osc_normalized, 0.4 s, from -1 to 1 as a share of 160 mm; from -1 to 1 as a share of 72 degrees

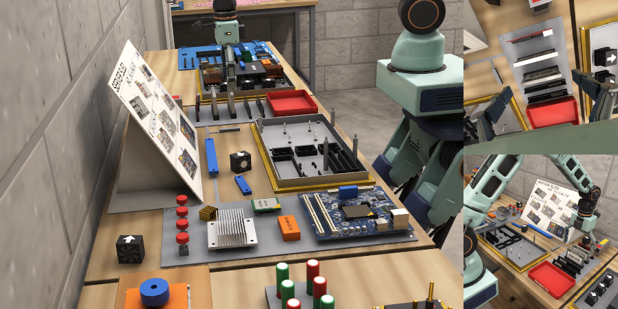R 517 -154 90, 0 0 -100, 0 -100 0, 133. Base. Camera 638 1328 511, -7 -91 -40, -99 10 -6

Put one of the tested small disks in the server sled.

[-0.007, -0.007, -0.146, 0.003, -0.002, 0.003, -0.68, 0.000, 0.000, 0.000]
